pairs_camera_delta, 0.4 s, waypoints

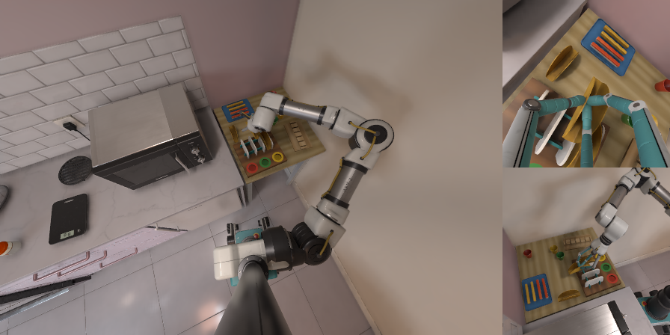R -6 -227 924, -18 -16 97, 87 -48 8, 2, tips 0 -8 200, 6 5 199, -5 4 200. Base. Camera 1815, 0 -38 -92

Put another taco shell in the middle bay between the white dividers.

position x=+25 y=+54 z=-7 rotation rx=-0.4 ry=+1.9 rz=+3.6 grip=-2 thumb thumb_x=+0 thumb_y=+5 thumb_z=-2 index index_x=-1 index_y=-4 index_z=-1 middle middle_x=+3 middle_y=-5 middle_z=-2 | base forward=+0 left=+0 turn_left=+0.0
